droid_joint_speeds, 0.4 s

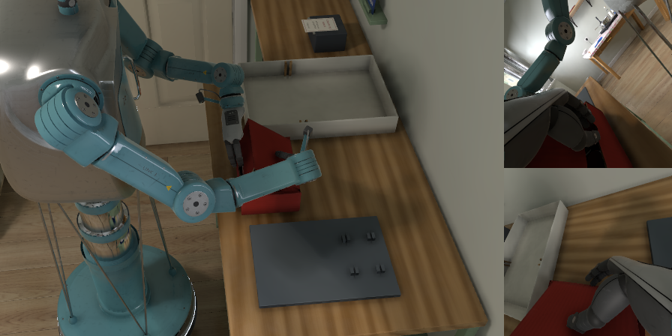R joints 43 8 -30 57 60 -71 49, 526 -23 889, -41 80 -45, 73 -1 -68, 69, tips 15 4 124, 21 89 125, 4 88 125. L joints 21 16 -35 101 -121 70 122, 382 5 885, 13 -21 -97, 5 98 -21, 16, tips 15 -31 124, 21 -62 125, 4 -62 125. Torso joints 386. Base. Camera 276 -1109 2049, 9 68 -73, 99 -12 1

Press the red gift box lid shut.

[-0.07, 0.03, 0.00, 0.12, -0.04, 0.05, 0.01, 0.31, 0.000, 0.000, 0.000, 0.000, 0.000, 0.000, 0.000, 0.000, 0.000, 0.00, 0.00, 0.00, 0.00, 0.00, 0.00, 0.00, 0.84, 0.000, 0.000, 0.000, 0.000, 0.000, 0.000, 0.001, 0.003, 0.000, 0.000, 0.000, 0.000, 0.000]
